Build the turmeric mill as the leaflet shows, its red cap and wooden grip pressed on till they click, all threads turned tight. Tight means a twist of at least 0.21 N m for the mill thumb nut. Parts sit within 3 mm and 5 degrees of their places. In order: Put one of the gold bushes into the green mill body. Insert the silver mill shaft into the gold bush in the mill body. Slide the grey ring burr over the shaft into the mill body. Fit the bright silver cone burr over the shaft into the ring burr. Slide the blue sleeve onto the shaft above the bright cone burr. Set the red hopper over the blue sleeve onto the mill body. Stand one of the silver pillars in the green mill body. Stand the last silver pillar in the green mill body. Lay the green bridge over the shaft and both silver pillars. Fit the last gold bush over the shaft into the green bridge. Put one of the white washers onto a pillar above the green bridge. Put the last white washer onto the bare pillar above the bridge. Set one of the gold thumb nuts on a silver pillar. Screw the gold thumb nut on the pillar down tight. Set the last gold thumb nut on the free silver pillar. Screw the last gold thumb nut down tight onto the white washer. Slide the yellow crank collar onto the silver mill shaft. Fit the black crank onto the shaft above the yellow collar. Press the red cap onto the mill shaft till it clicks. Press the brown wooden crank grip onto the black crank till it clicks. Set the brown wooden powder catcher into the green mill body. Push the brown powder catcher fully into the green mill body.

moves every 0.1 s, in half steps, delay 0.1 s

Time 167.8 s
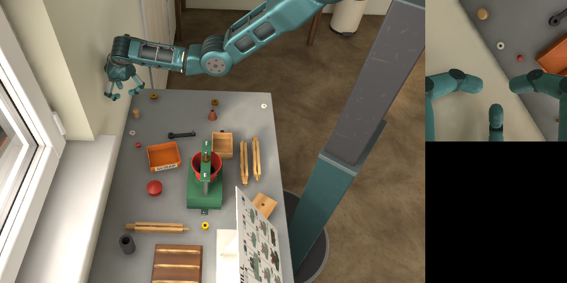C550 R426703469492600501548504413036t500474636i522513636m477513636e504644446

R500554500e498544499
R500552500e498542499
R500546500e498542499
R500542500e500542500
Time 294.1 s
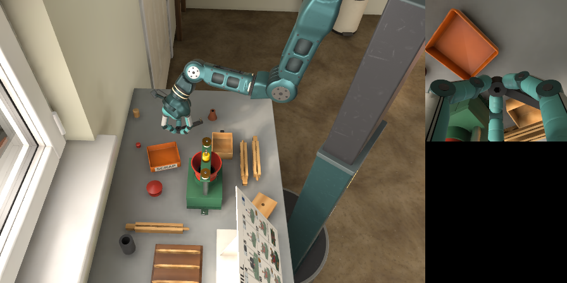C550 R474723450499600500585501553017t500485651i515509651m485509652e553663443

R532446448500464500500
R532448448498462499500t500519489i473485481m528485480
R530448450499462497500i472486482m528485480
R530450450499464497500i472486482m528485480
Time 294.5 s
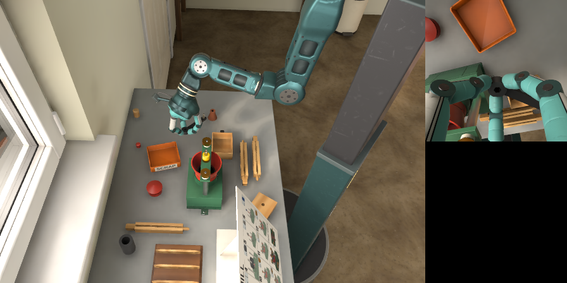C550 R481711438499600500565501576017t500485651i515509651m485509652e558664442

R530448450500464500500i472486481m528485480
R530450448498462499500i472486481m528485480
R530450448498462499500i472486481m528485480
R530452450501462498500i472486482m529485480
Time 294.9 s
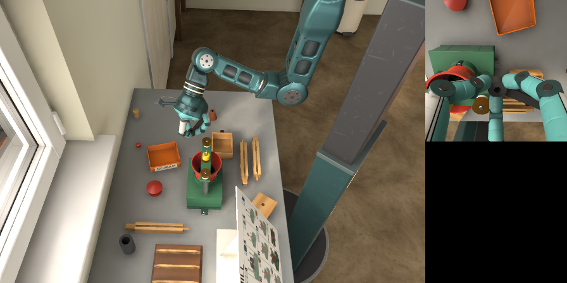C550 R488700427499600500543501590017t500485651i515509651m485509652e558664441

R532454450501464498500i472486482m529485480
R530454450499464497500i472486482m529485480
R530456450498464499500i472486482m529485480
R527464455500466500500i472486482m529485480
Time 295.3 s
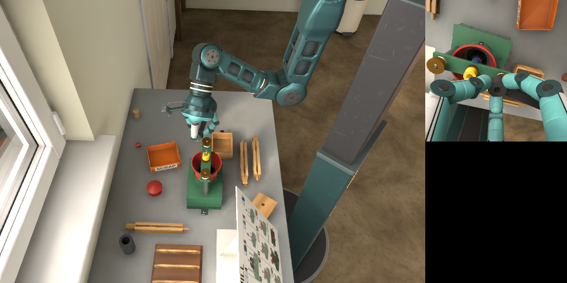C550 R494690417500600500518500598017t500485651i515509651m485509652e555664440

R525478461500472500500i472486482m529485480
R515500474499482497500t500519490i472486482m529485480
R508518486499490497500i472486482m529485480
R502520494i472486482m529485480
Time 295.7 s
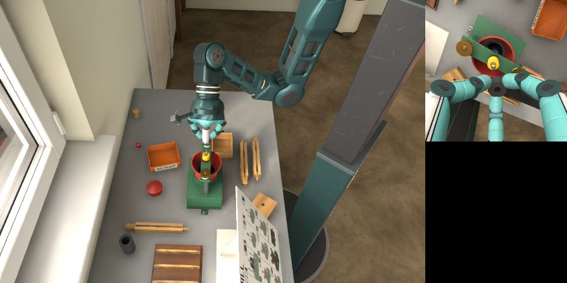C550 R498688410500600500501500600017t500485651i515509651m485509652e554664439

R501512498500498500500i472486482m529486480
Ri472486482m529486480
Ri472486481m529486479
Ri472486481m529486479
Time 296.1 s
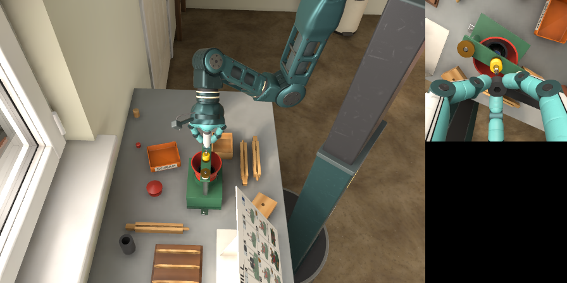C550 R498690409500600500499500600017t500485651i515509651m485509652e555664439

Ri472486482m529486480
R500502500i472486481m529486480
R499510497502504501500i472486481m529486480
R497520497504506500500i472486481m529486480
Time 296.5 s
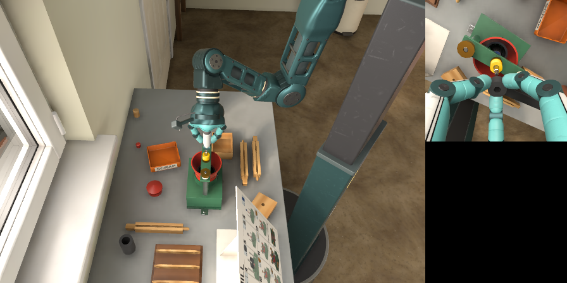C550 R498691409500600500500500600017t500485651i515509651m485509652e555664439

R497524497504504500500i472486481m529486480
R498520499i472486481m529486480
R500512500i472487481m529486480
R500504500i472487481m529486480
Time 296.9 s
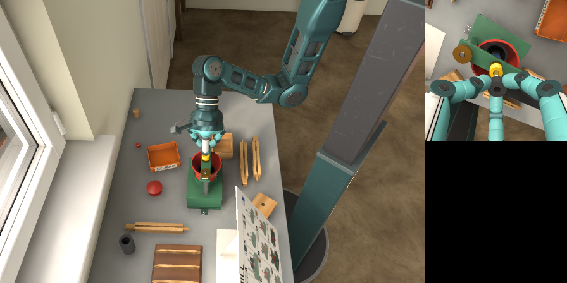C550 R498695409500600502502498600017t500485651i515509651m485509652e557664439

Ri472487481m529486480
Ri472487481m529486480
Ri472487481m529486480
R500500500i472487481m529486480
R500502500i472487481m529486480
R500508500i472487481m529486480
R500514500i472487481m529486480
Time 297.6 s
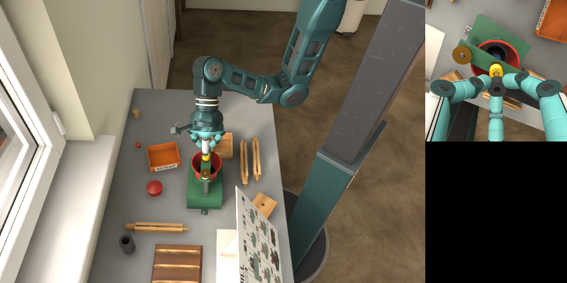C550 R498695409500600502502498600017t500485651i515509651m485509652e557664440

R500514500i472487481m529486480
R500512500i472487481m529486480
R500510500i472487481m529486480
R502510501i472487481m529487480
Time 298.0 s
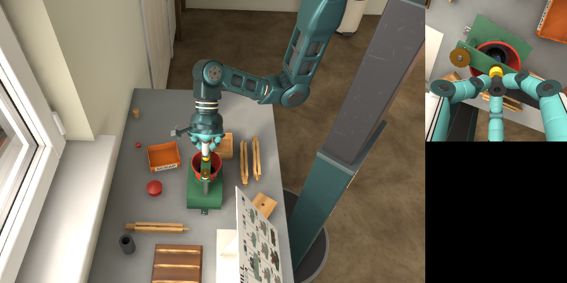C550 R498698409500600502502498600017t500485651i515509651m485509652e558664440

R500508500i472487481m529487480
R500510500i472487481m529487480
R500510500i471487481m529487480
R500512500i471487481m529487480
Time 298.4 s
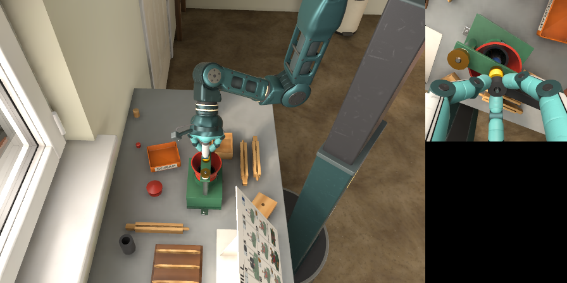C550 R498700409500600502502498600017t500485651i515509651m485509652e559664440

Ri471487481m529487480
Ri471487481m529487480
Ri471487481m529487480
Ri471487481m529487480
R500500500t500515493i478490487m523490486
R500502500t500505498i492496497m508496497
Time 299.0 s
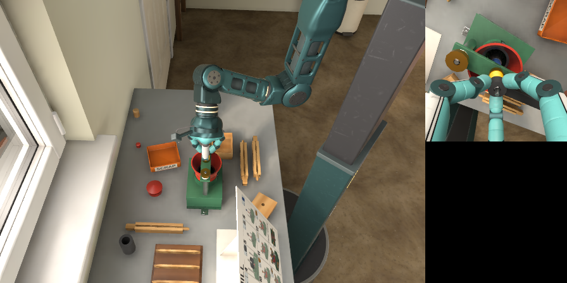C550 R498701409500600502502498600018t500484651i516509651m485509652e559664440

Rt500499500i501500500m499500500
R500502500
Rt500498499i501501499m499501499
Ri501501499m499501499
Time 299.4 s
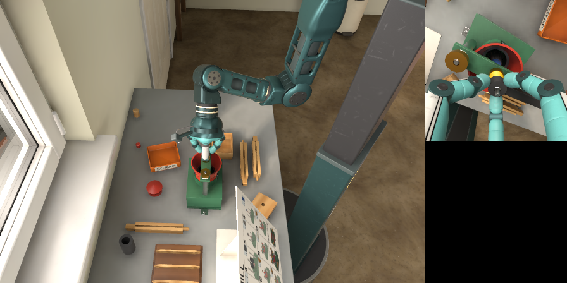C550 R498702409500600502502498600022t500482651i518510652m483510652e559664440

Rt500496500i503502500m497502500
hold
hold
Rt500498500
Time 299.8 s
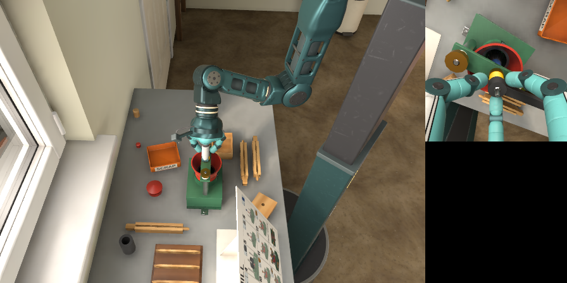C550 R498702409500600502502498600029t500478651i520512652m480512652e559664440

R500496500t500498500
R499476502500502500500t500498501
R491456507499504502500
R463462526495508507500
R437484547494510510500
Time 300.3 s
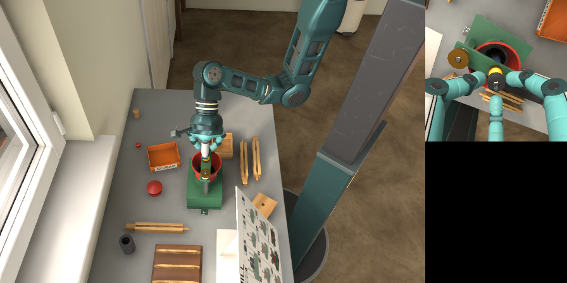C550 R496696410499600502504498600031t500476652i520512652m480512652e556664440

R418508561494496515500
R413520563498476521500
R419526559502458531500
R430524553507452540500
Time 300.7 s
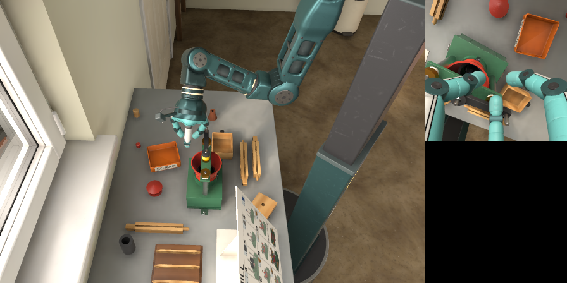C550 R479698422487599497496502600031t500476652i520512652m480512652e548663441

R444520542515450543500
R454516533522450542500
R463516526530448538500
R471514523534448534500
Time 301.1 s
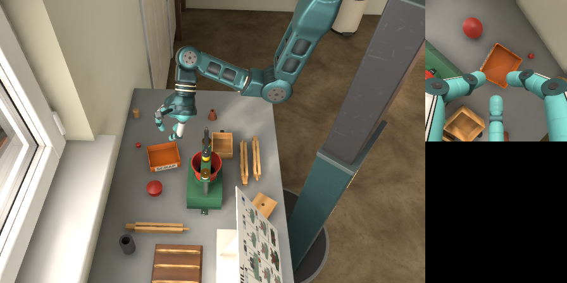C550 R468702430460592498463485592031t500476652i520512652m480512652e548663442

R475512518536448528500
R476510516538448524500
R479510515539448521500
R481510514538448518500
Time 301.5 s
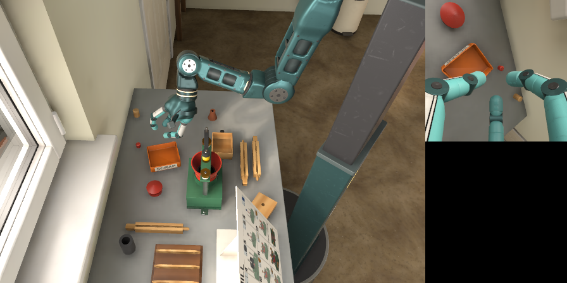C550 R462704434442582502439455565031t500476652i520512652m480512652e549663442

R484508513540446514500
R484508513541446511500
R483506510541446506500
R483506510540446502500
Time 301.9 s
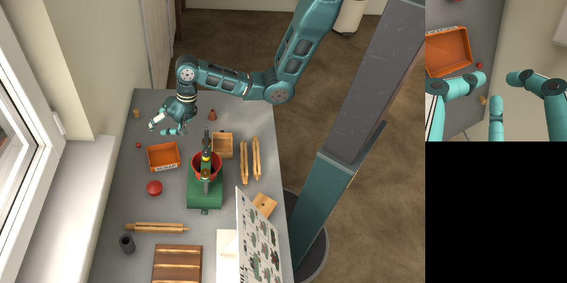C550 R458706437434575501427436523031t500476652i520512652m480512652e548663441

R485506511540446497500
R485508511542446494500
R483506510539446490500
R483506510538444488500
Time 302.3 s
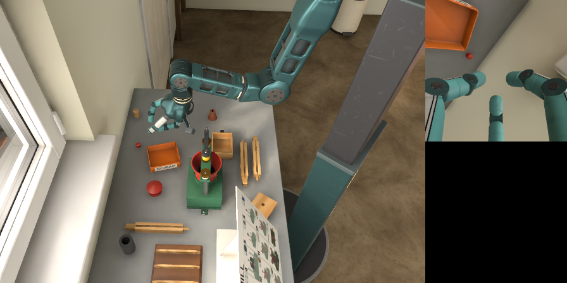C550 R455707439437577497425438475031t500476652i520512652m480512652e542661440

R483506510537446483500
R482506512536448476500
R480506511534448471500
R478506512529448467500
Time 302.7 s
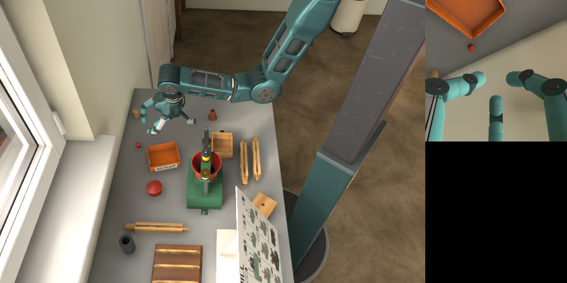C550 R451709441450586496436460435031t500476652i520512652m480512652e533658438

R476508512525450461500
R475508513522452457500
R474510515517454455500
R473512517513452458500
